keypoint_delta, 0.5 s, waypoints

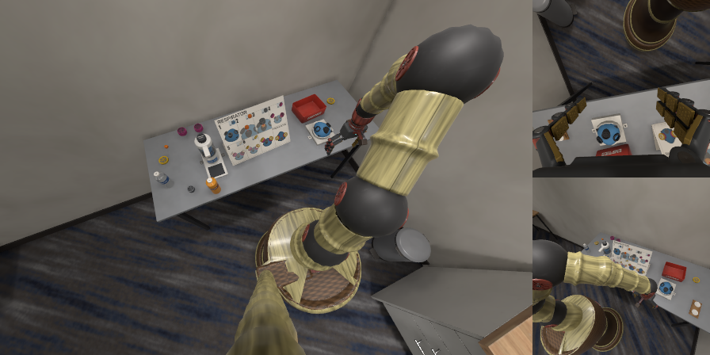R 375 761 504, 0 100 0, -97 0 -25, 132. Base. Camera 1003, 0 91 41, 100 0 0

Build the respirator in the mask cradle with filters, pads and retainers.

R500561500501500501501500501 B500500500
